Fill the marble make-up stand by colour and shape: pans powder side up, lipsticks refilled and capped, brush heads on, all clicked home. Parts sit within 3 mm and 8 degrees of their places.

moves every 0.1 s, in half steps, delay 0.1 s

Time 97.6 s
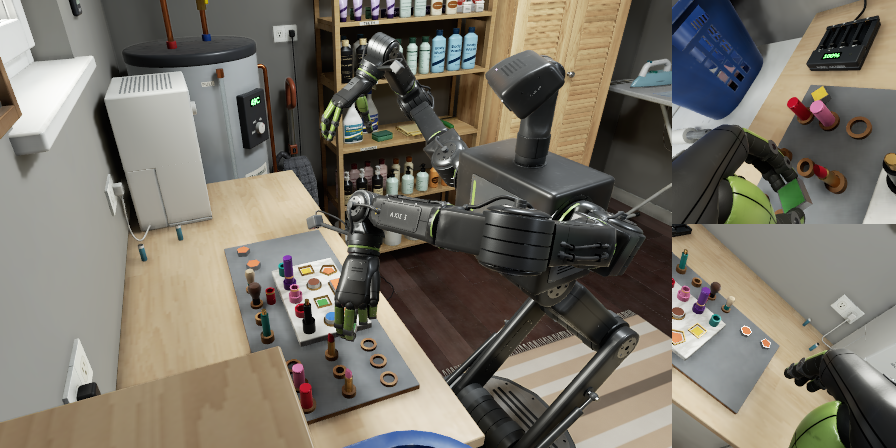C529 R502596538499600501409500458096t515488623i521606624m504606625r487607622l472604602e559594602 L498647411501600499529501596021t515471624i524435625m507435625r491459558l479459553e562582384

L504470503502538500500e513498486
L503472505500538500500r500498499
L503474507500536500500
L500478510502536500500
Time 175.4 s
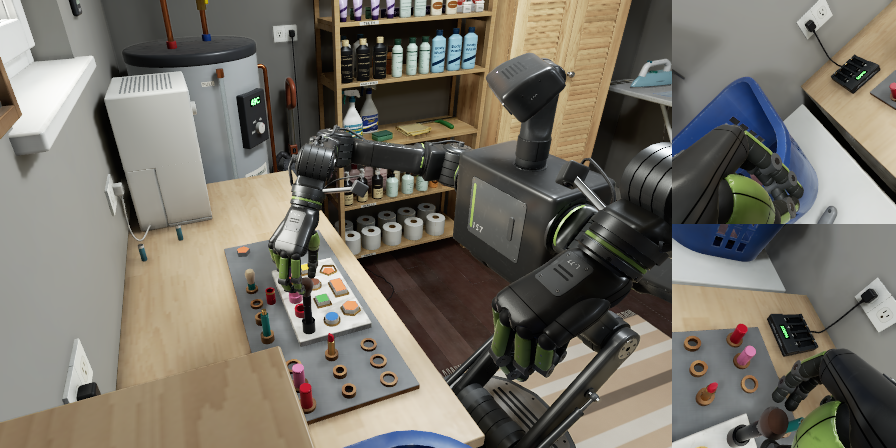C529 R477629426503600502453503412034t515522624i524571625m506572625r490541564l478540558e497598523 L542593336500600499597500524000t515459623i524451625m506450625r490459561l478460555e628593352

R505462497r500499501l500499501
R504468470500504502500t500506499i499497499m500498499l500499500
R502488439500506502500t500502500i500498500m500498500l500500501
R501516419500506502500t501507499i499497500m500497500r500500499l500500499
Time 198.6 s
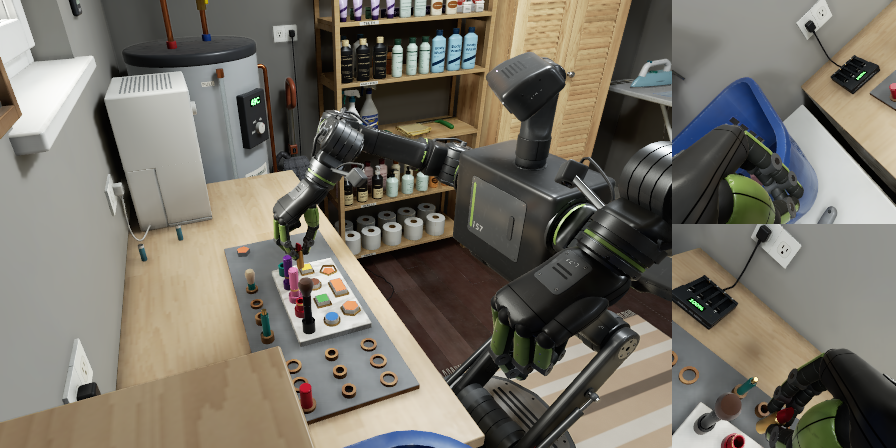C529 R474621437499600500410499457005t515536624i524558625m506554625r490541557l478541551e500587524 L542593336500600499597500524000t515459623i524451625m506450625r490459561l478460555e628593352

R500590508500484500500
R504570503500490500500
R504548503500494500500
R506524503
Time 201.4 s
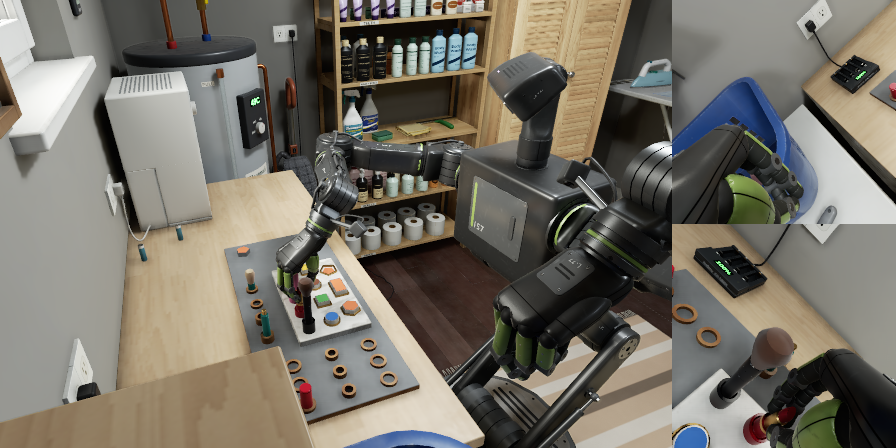C529 R473648439497600498415496447003t515537624i524557625m506553624r490543556l478542551e496604533 L542593336500600499597500524000t515459623i524451625m506450625r490459561l478460555e628593352

hold
hold
R503512505
R503504505e498504477
R504496503
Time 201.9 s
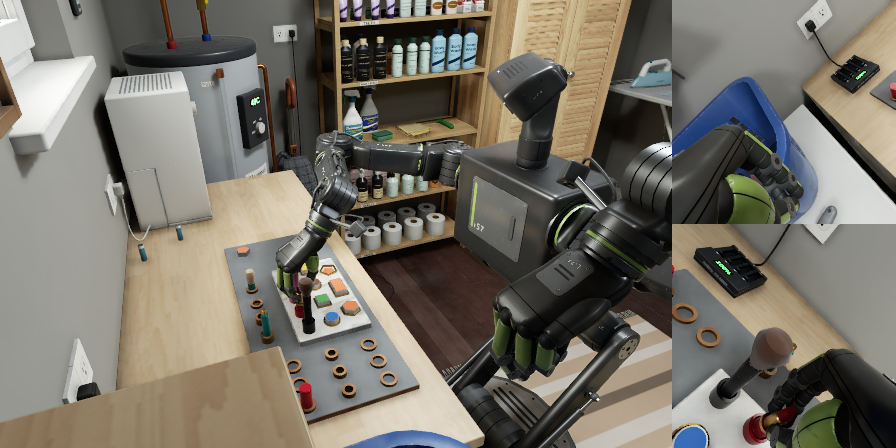C529 R473648439497600498415496447004t515537624i524558625m506554625r490543556l478542551e496604533 L542593336500600499597500524000t515459623i524451625m506450625r490459561l478460555e628593352

R506490503
R506490503
hold
hold
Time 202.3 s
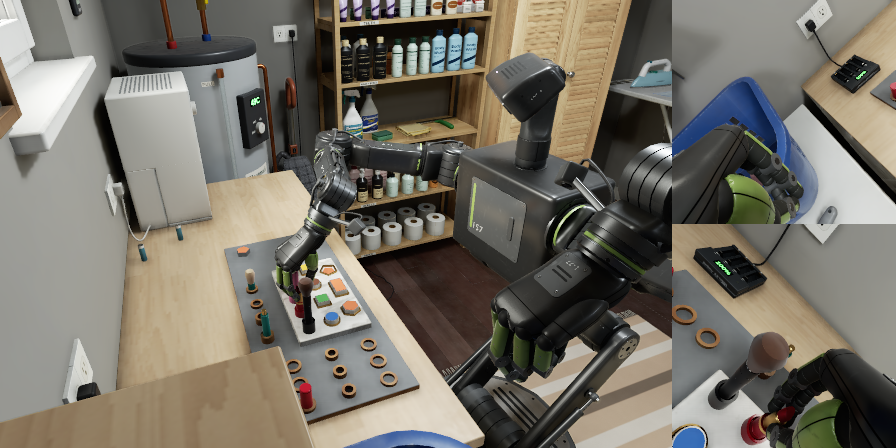C529 R473646439498600499415498447004t516537624i524559625m506554625r490543556l478542551e496602533 L542593335500600499597500524000t515459623i524451625m506450625r490459561l478460555e628593352

hold
hold
R504506503
R504510503t501512496i499493498m500494497
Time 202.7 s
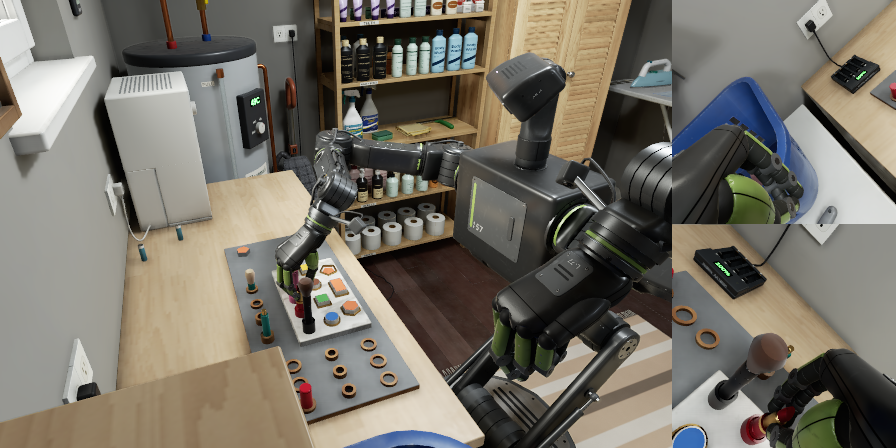C529 R473646439498600499415497447004t516537624i524559625m506554625r490543556l478542551e496602533 L542593336500600499597500524000t515459623i524451625m506450625r490459561l478460555e628593352

Rt500504499i500498499m500498499
R503504505t500499500i500501500m500501500
Rt500497500i500503500m500503500
Rt500495500i500505500m500505500
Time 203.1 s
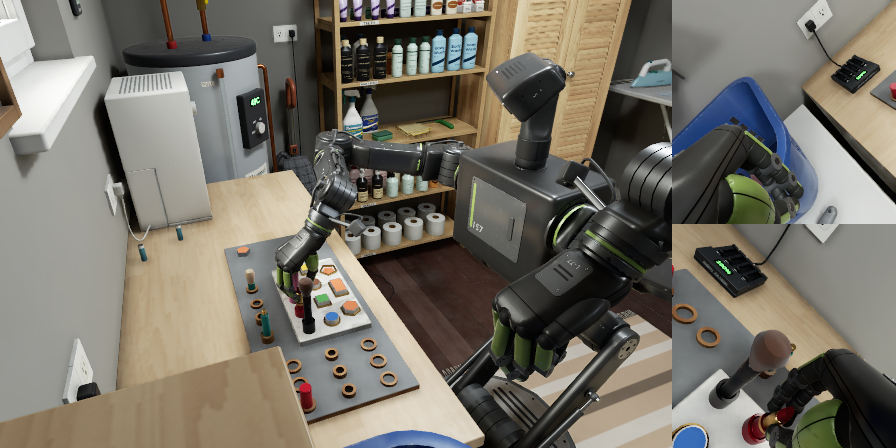C529 R473647439498600499415497447006t516536624i525559625m506555625r490543556l478542551e496603533 L542593336500600499597500524000t515459623i524451625m506450625r490459561l478460555e628593352

Rt500492500i500507500m500512500r500500503l500498504
Rt500494500i499505500m500510500r500499504l500499503
Ri499502500m500506500r500498507l501498506
Rr500499504
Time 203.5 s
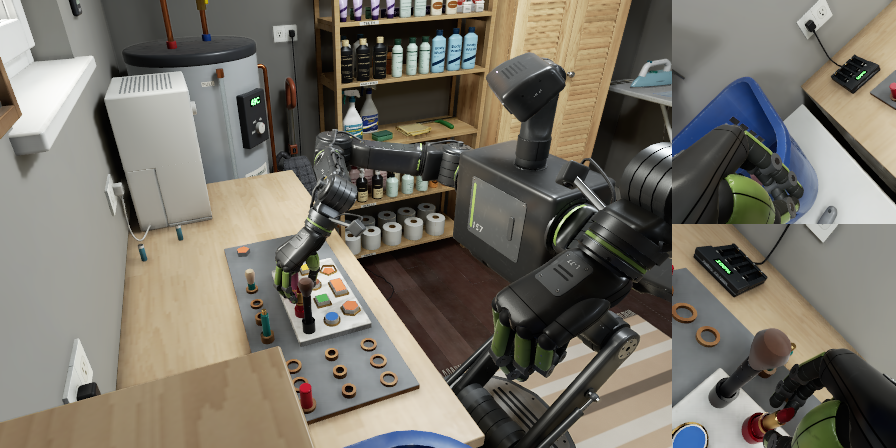C529 R473647439498600499415497447021t516529624i524566626m506565625r490542558l478540553e496603533 L542593336500600499597500524000t515459623i524451625m506450625r490459561l478460555e628593352

Rr500501503l500500503
Rr500500502l500500502
Rr500500502l500500502
R504498503
R504480503r500499501
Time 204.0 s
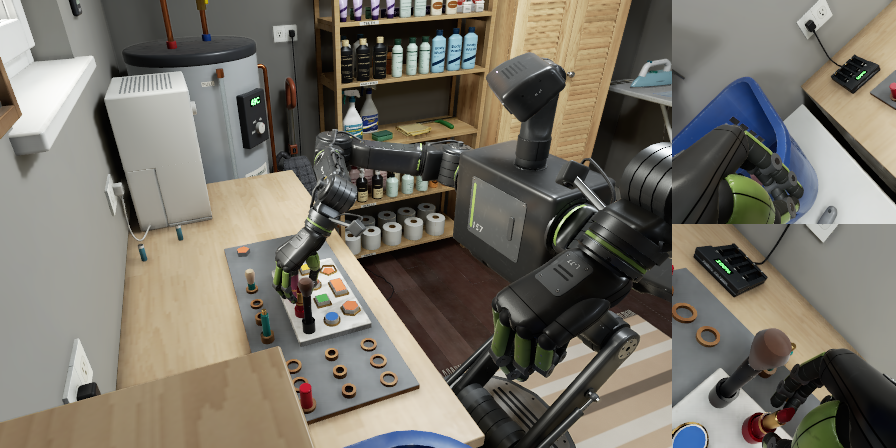C529 R473647439498600499415497447023t516528624i524566625m506566625r490541564l478539558e496603533 L542593336500600499597500524000t515459623i524451625m506450625r490459561l478460555e628593352

R504458503r500499501l501500501
R504438501500498500500
R506426501500496498500t499497501i500503500m500503500r500500501
R504412501500492498500e506470471
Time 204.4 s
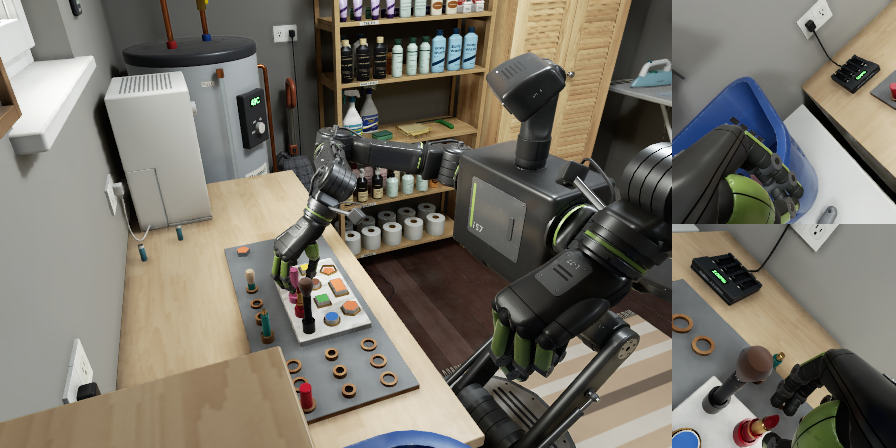C529 R473639439497600499415497447023t516528624i524566625m506566625r490540565l479539559e497599532 L542593336500600499597500524000t515459623i524451625m506450625r490459561l478460555e628593352

R505410497500490500500e507466465
R508426469500488500500t500499500e506476438
R512452437500486498500e505490409
R514492417500486498500e506506397
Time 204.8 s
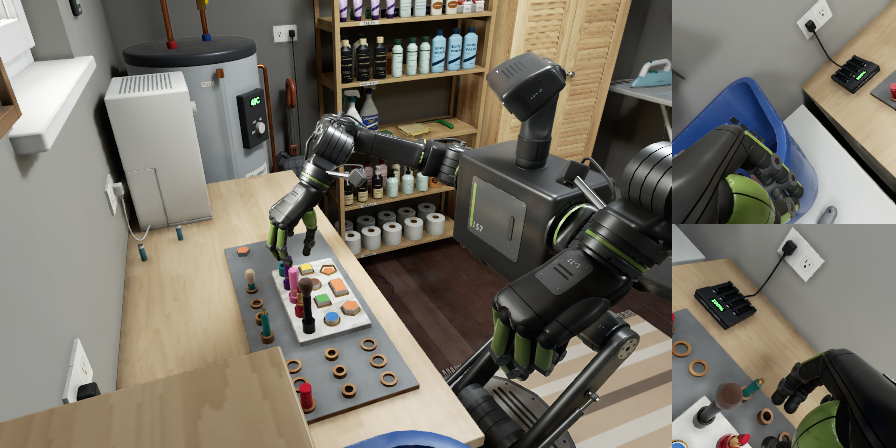C529 R473620436498600499419498441029t515525625i524569625m506569625r490540566l479539560e499590529 L542593336500600499597500524000t515459623i524451625m506450625r490459561l478460555e628593352

R513524411500490500500
R515540413500490500500
R516542416500490500500
R516542416498490500500
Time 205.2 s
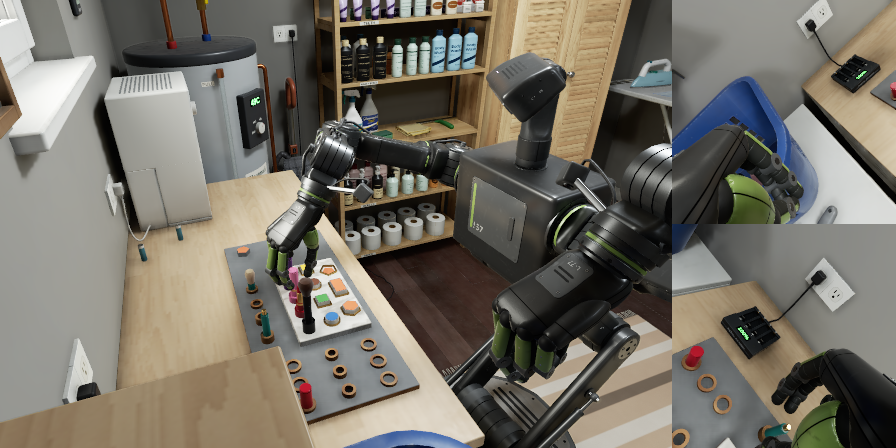C529 R475623416499600500425499434029t515525625i524569625m506569625r490541566l479539560e501590511 L542593335500600499597500524000t515459623i524451625m506450625r490459561l478460555e628593352

R517540414498490500500
R516542416500490500500
R524546417500488500500
R528556428500486502500
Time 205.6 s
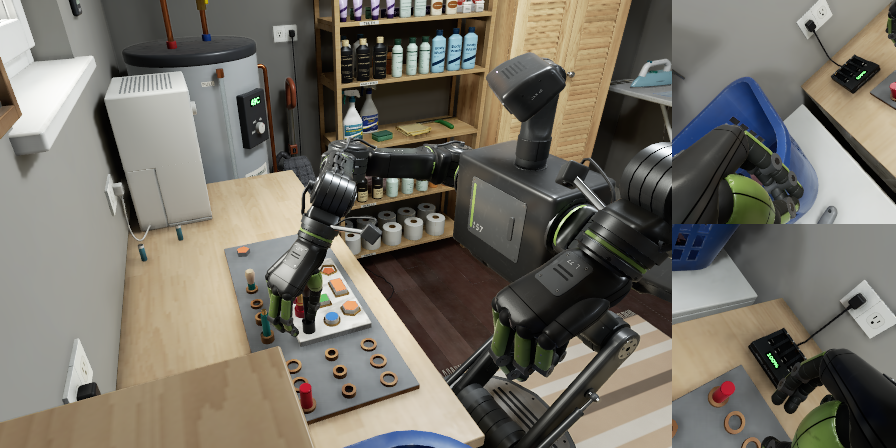C529 R477631396500600501430500428029t515525625i524569625m506569625r490541566l479539560e506596492 L542593336500600499597500524000t515459623i524451625m506450625r490459561l478460555e628593352

R527564446500488502500
R521558476500492500500
R521544498498492500500
R524522505
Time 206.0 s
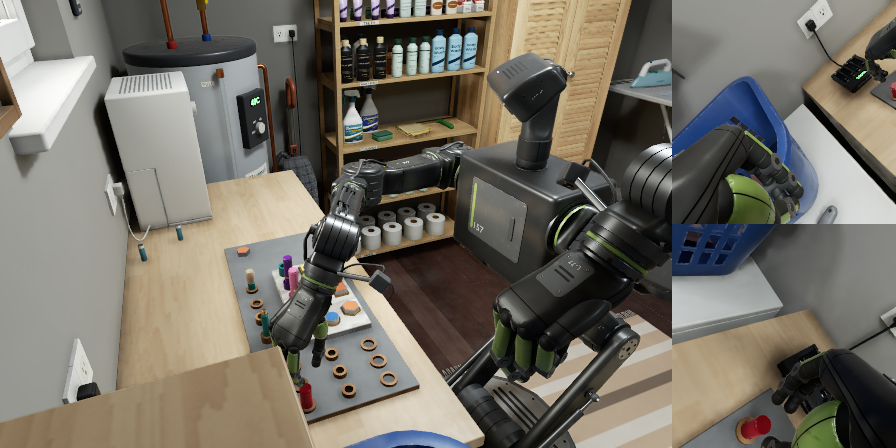C529 R479643383500600502435501424029t515525625i524569625m506569625r490541566l479539560e512603479 L542593335500600499597500524000t515459623i524451625m506450625r490459561l478460555e628593352

R528506503
hold
hold
R533518500500492502500e523520466
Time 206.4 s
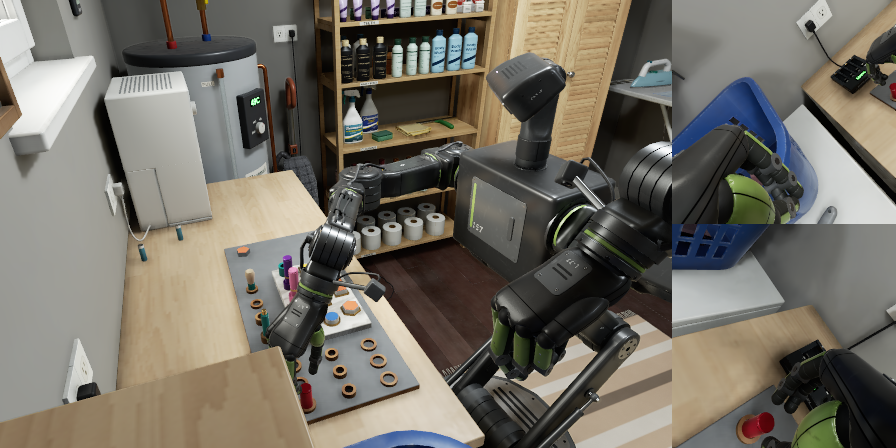C529 R478646383500600501435500424029t515525625i524569625m506569625r490541566l479539560e511605480 L542593336500600499597500524000t515459623i524451625m506450625r490459561l478460555e628593352

R533536500t500506500i500495500m500495500e522528470
R528536501
R528530503500494502500i500495500m500495500
R530516504t500505500i500494500m500495500
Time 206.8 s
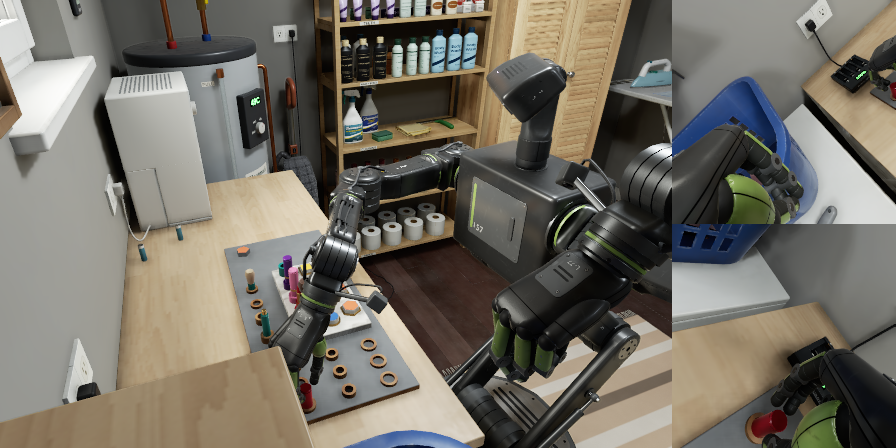C529 R478652382499600501435500424022t515529625i524565626m506565625r490541566l479539560e511607480 L542593335500600499597500524000t515459623i524451625m506450625r490459561l478460555e628593352

Rt500505500i500495500m500495500
Rt500505500i500494500m500495500
Rt500504499i500498499m500499499
Rt501510497i499495498m500496498r500500498l500500498
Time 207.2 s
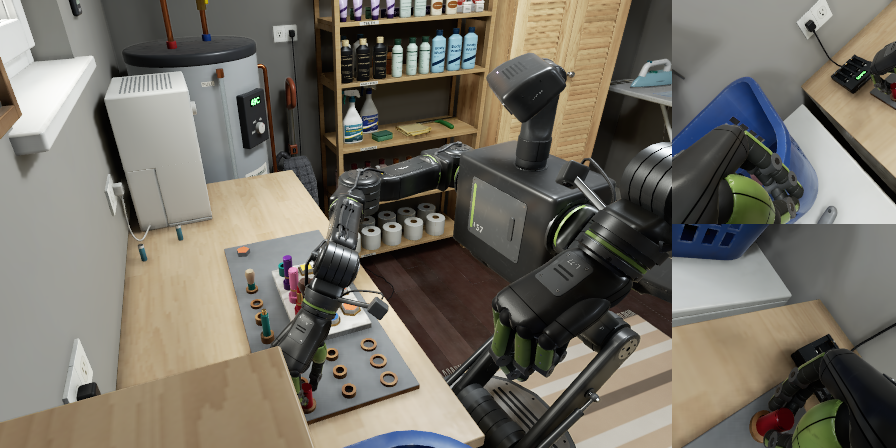C529 R478654382499600500435499424015t515531625i524561626m506561626r490541566l479539560e511608480 L542593336500600499597500524000t515459623i524451625m506450625r490459561l478460555e628593352

Rt502517494i498493497m500494497r500500497
Rt502518493i498491497m500492496l500500497
Rt502518494i498490497m500491496r500500497
R528498501t502517494r500500497l501500498
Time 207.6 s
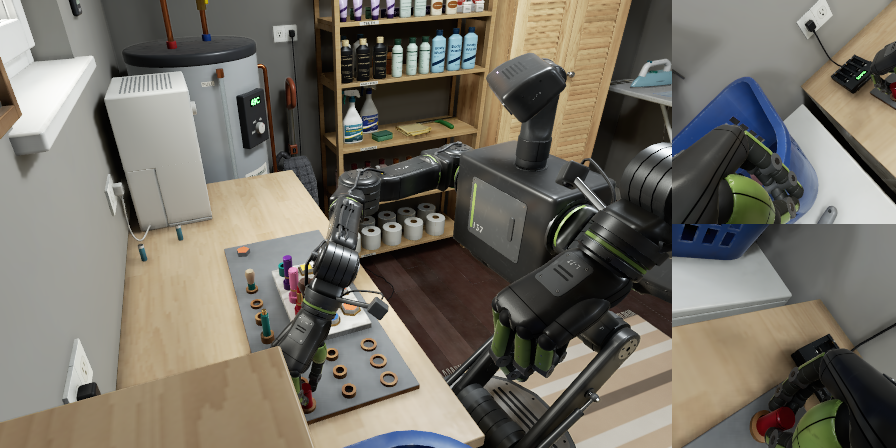C529 R478655382499600500435499424012t515534624i524561625m506561625r490540563l479539558e511608480 L542593335500600499597500524000t515459623i524451625m506450625r490459561l478460555e628593352

R531498500l501501498
Rr500500497l501501498
hold
Rr500501497l500500498
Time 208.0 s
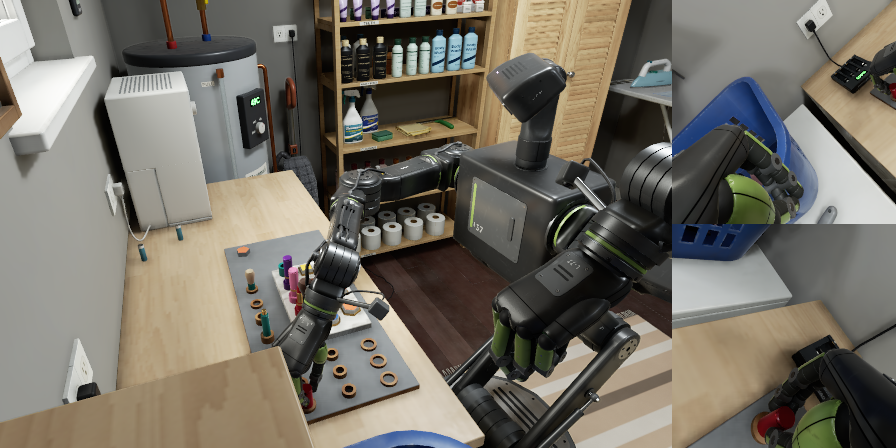C529 R479654382499600500435499424012t515534624i524560626m507561625r490540560l479540555e511608480 L542593335500600499597500524000t515459623i524451625m506450625r490459561l478460555e628593352

hold
R528488503r500501498l500500498
R530468504500492500500
R532442504r499501498l500501498
R534420504
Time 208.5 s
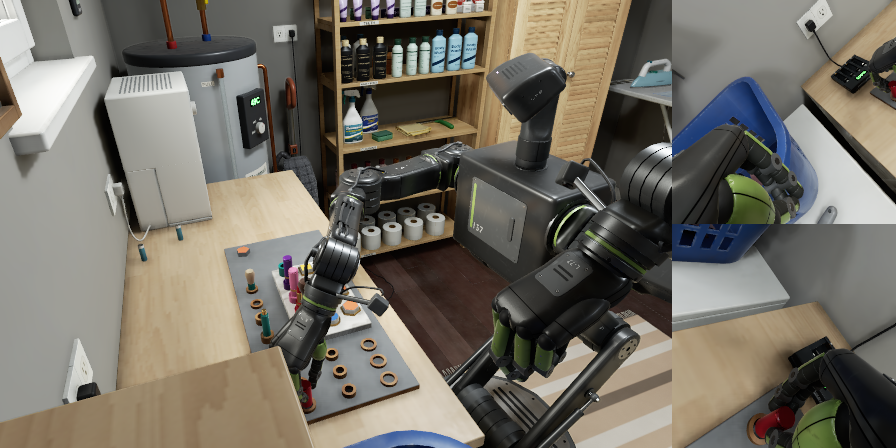C529 R479651382499600500435499424012t515534624i524560626m507561625r491541557l479540552e511607480 L542593335500600499597500524000t515459623i524451625m506450625r490459561l478460555e628593352

R531410516
R525416537
R514426562500494502500e490474520
R509442577500496500500e481482537
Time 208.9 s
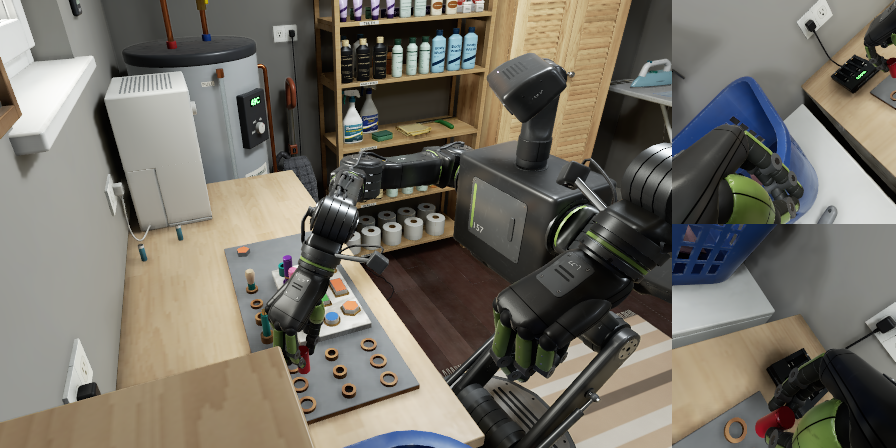C529 R478633386499600500435499424012t515534624i524560626m507561625r490542556l478541551e511598483 L542593335500600499597500524000t515459623i524451625m506450625r490459561l478460555e628593352

R505452589500496500500e476488550
R507460591
R504460593
R503462592
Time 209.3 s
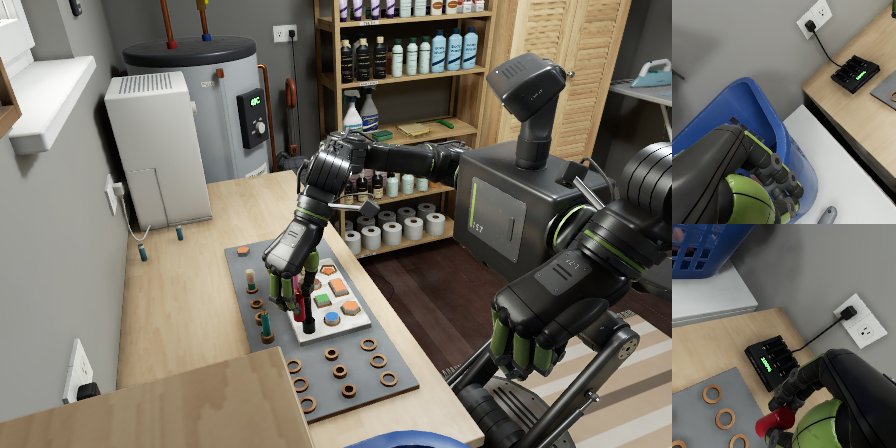C529 R477621404499600500435499424012t515534624i524560626m507561625r490542556l478541551e503591501 L542593336500600499597500524000t515459623i524451625m506450625r490459561l478460555e628593352

R496464593
R494464595
R494480593e490510551
R495508587e490522553
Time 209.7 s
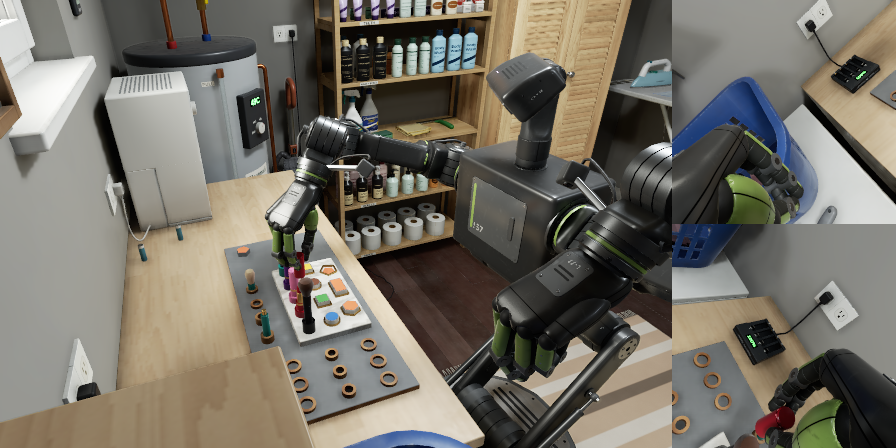C529 R476613425498600500436499423012t515534624i524560626m507561625r490542556l478541551e500589519 L542593336500600499597500524000t515459623i524451625m506450625r490459561l478460555e628593352

R495542566e488538539
R499572535
R502578509
R504560501
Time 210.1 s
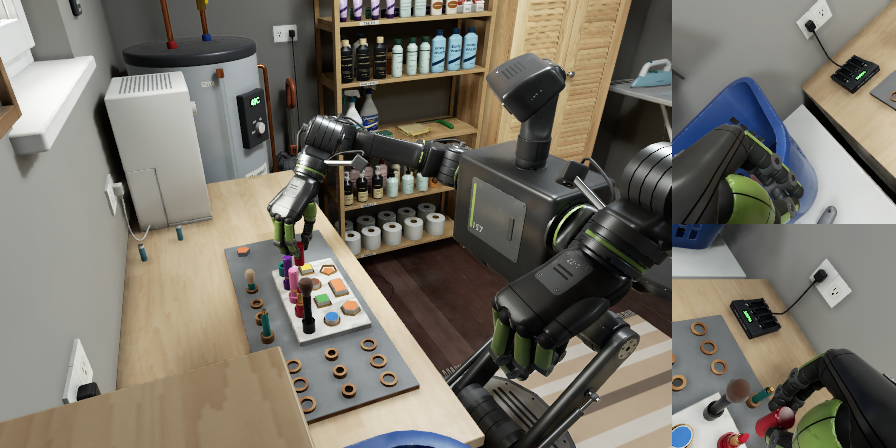C529 R475621438499600500436499423012t515534624i524560626m507561625r490542556l478541551e498594533 L542593336500600499597500524000t515459623i524451625m506450625r490459561l478460555e628593352

R504536503500502502500
hold
R505502505500500500500
hold
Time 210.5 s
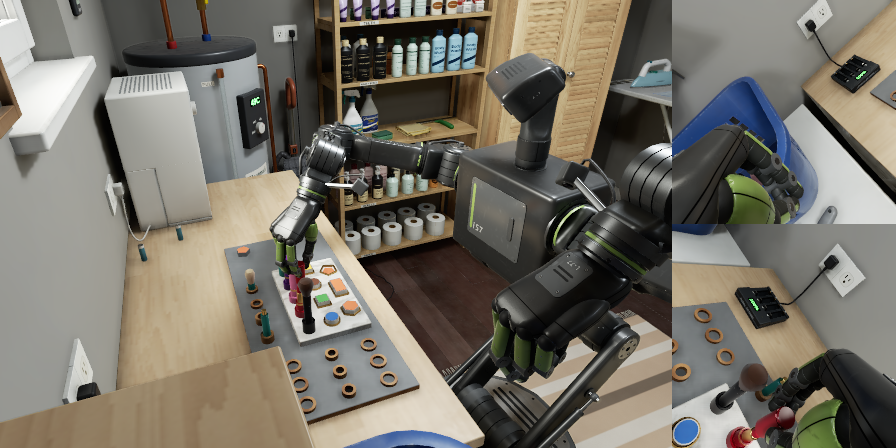C529 R474630438498600500435499424012t515534624i524560626m507561625r490542556l478541551e497599534 L542593335500600499597500524000t515459623i524451625m506450625r490459561l478460555e628593352

hold
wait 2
R504502503
R502502502
hold
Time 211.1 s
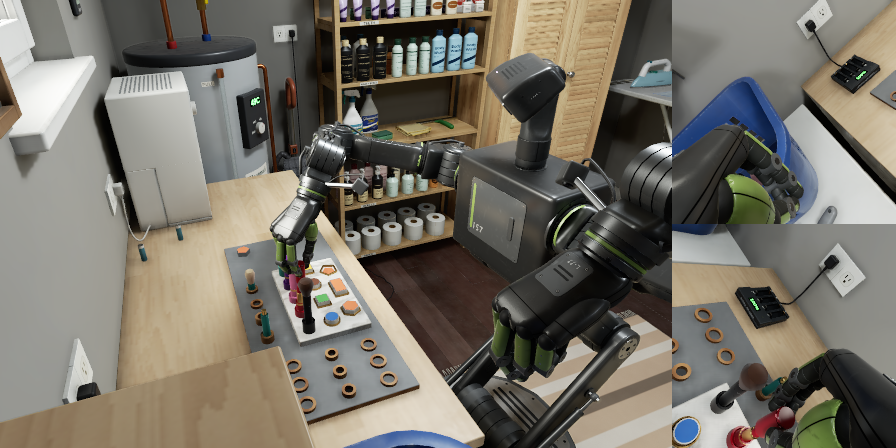C529 R474630438498600500435499424012t515534624i524560626m507561625r490542556l478541551e497599534 L542593335500600499597500524000t515459623i524451625m506450625r490459561l478460555e628593352

hold
hold
R503510507494500499500
R500518510490500498500
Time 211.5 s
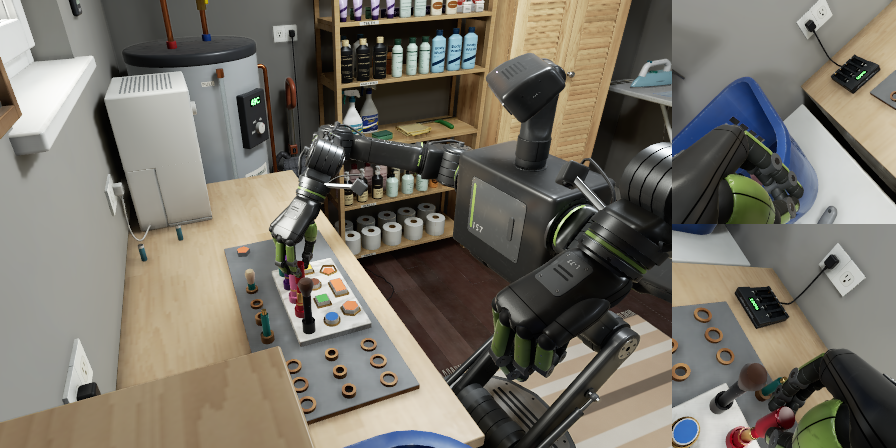C529 R474630438498600500436499424012t515534624i524560626m507561625r490542556l478541551e497599534 L542593335500600499597500524000t515459623i524451625m506450625r490459561l478460555e628593352

R498522510
R501524504
R504532503
R504536503
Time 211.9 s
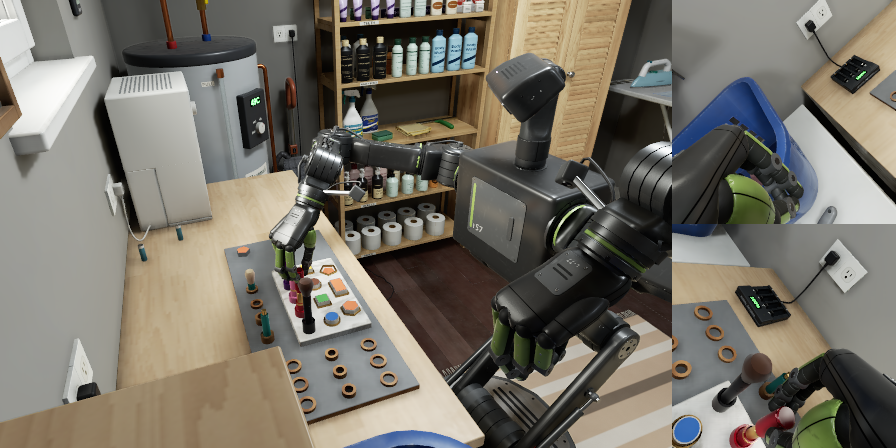C529 R474635439499600496436497424012t515534624i524560626m507561625r490542556l478541551e497602537 L542593336500600499597500524000t515459623i524451625m506450625r490459561l478460555e628593352

R506536503
R506532503t503516495r500501500l500501500
R506520503
hold
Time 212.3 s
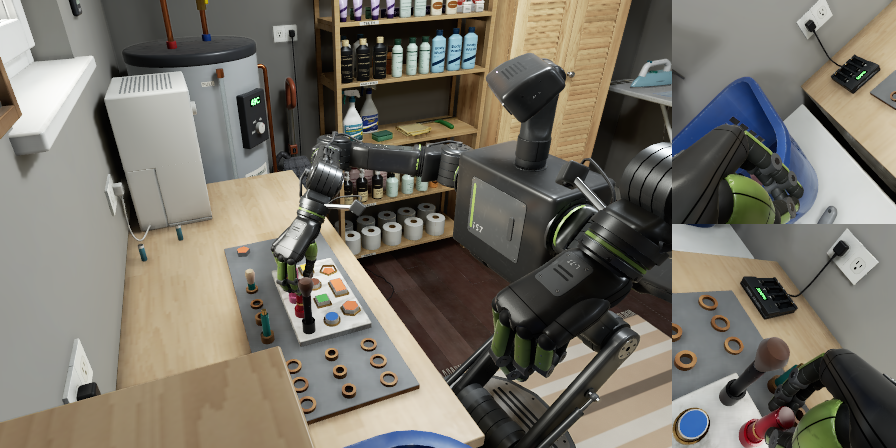C529 R474643439499600496436497424012t515534624i524560626m507561625r490542556l478542551e496606538 L542593336500600499597500524000t515459623i524451625m506450625r490459561l478460555e628593352

hold
hold
R504502503t501509498i499495499m499496499
Rt499500500i500499500m500500501
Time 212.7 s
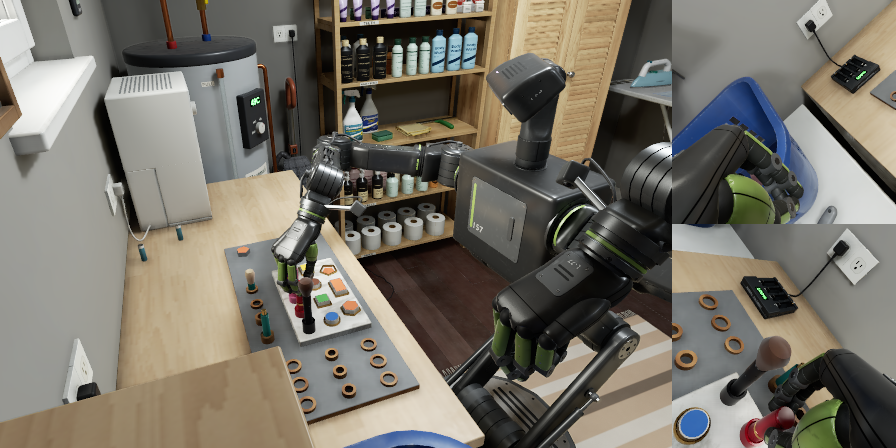C529 R474643439499600496436496424012t516533624i524560626m507561625r490543556l478542551e496607538 L542593336500600499597500524000t515459623i524451625m506450625r490459561l478460555e628593352

R504500503t500498500i500502500m500502500
Rt500496500i500504500m501504500e497502475
R504502503t500493499i500509499m500508499r500499502l500499501
R504498503t500493500m500509500r500499504l501498505
